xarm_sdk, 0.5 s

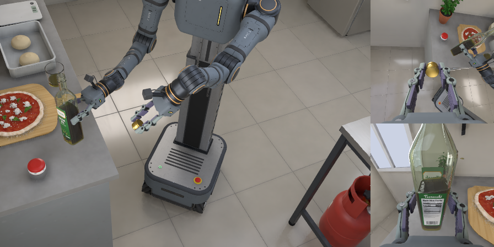R 630 -329 178, 94 -33 -10, -34 -92 -18, 61. L 700 -26 360, 30 -55 -78, -72 -66 19, 31. Camera 1473 292 1337, -64 -15 -75, -33 94 10
right.set_servo_cartesian([629.7, -329.2, 178.1, -119.1, -78.3, -80.6])
right.set_gripper_position(485)
left.set_servo_cartesian([700.1, -26.2, 360.4, 166.0, -36.8, -38.9])
left.set_gripper_position(248)

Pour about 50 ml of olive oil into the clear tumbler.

right.set_servo_cartesian([680.2, -280.6, 126.6, -178.4, -80.1, -16.6])
right.set_gripper_position(408)
left.set_servo_cartesian([699.7, -25.6, 360.7, 165.9, -36.8, -38.8])
left.set_gripper_position(0)
